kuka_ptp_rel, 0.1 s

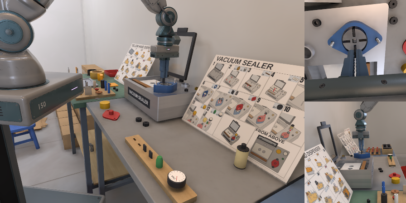R joints -34 34 -8 102 7 44 77, 514 247 175, 1 1 -100, -81 -58 -1, 3. Torso joints 499. Camera 560 -583 337, -10 94 -32, 99 12 3

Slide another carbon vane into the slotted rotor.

PTP_REL {A1 0.00, A2 0.15, A3 0.03, A4 0.17, A5 0.04, A6 -0.32, A7 -0.02}
GRIP(0.0)
